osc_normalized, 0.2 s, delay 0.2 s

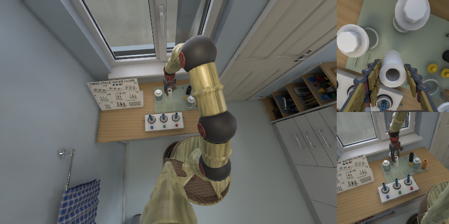R 557 303 192, 1 0 -100, 66 -75 1, 46. Camera 34 208 1062, 35 7 -93, 20 -98 0

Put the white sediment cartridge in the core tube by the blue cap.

[-0.249, 0.119, 0.102, -0.005, -0.001, -0.109, 0.44]
